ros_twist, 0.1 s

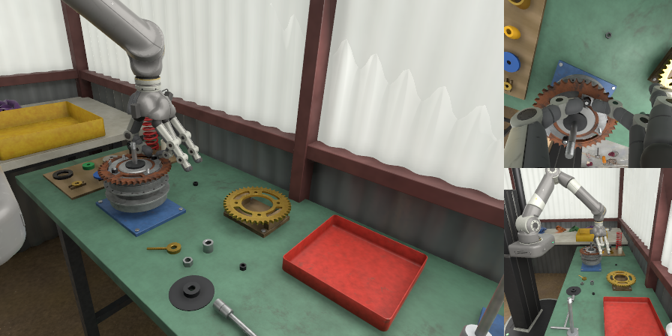R 488 175 881, 0 0 -100, 49 -87 0, 13, tips 0 -20 158, 30 110 168, 0 16 160, -30 114 166. Base. Camera 140 -581 1243, 61 66 -44, 75 -66 5

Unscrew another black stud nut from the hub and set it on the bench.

twist: {linear: {x: -0.006, y: -0.002, z: 0.000}, angular: {x: -0.02, y: -0.04, z: -2.10}}
gripper: {position: 0.013}
thumb: {thumb_x: 0.000, thumb_y: 0.000, thumb_z: 0.000}
index: {index_x: 0.000, index_y: 0.020, index_z: -0.018}
middle: {middle_x: 0.000, middle_y: 0.000, middle_z: 0.000}
ring: {ring_x: 0.000, ring_y: 0.016, ring_z: -0.009}
cmd_vel: {linear: {x: 0.000, y: 0.000}, angular: {z: 0.00}}
